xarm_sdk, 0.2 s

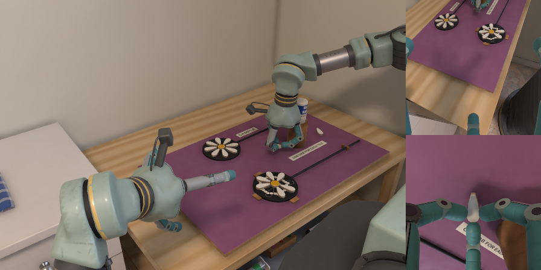R 532 -307 840, 8 -2 -100, 11 -99 3, 15, tips 0 -16 133, 13 8 133, -13 7 132. L 417 127 1015, 29 -83 -48, -78 -49 39, 142, tips 0 82 147, 71 -41 147, -71 -41 147. Base. Camera 12 445 1430, 64 -57 -52, -68 -73 -3
right.set_servo_cartesian([532.0, -307.4, 839.9, 178.5, -4.3, 6.4])
right.set_gripper_position(90)
right.move_thumb(0.0, -16.1, 132.8)
right.move_index(13.4, 8.1, 132.8)
right.move_middle(-12.7, 7.5, 132.0)
left.set_servo_cartesian([417.1, 126.7, 1015.0, 141.0, -51.7, -25.2])
left.set_gripper_position(850)
left.move_thumb(0.0, 82.0, 146.6)
left.move_index(71.1, -41.0, 146.5)
left.move_middle(-71.1, -41.1, 146.5)
base.move(0.0, 0.0, 0.0)

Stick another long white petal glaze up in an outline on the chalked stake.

right.set_servo_cartesian([483.7, -269.8, 858.1, 173.5, -14.6, 17.3])
right.set_gripper_position(3)
right.move_thumb(0.0, -10.3, 129.5)
right.move_index(6.8, 3.2, 127.7)
right.move_middle(-6.5, 3.9, 127.3)
left.set_servo_cartesian([416.2, 126.5, 1015.4, 141.1, -51.7, -25.2])
base.move(-0.1, 0.0, 0.0)
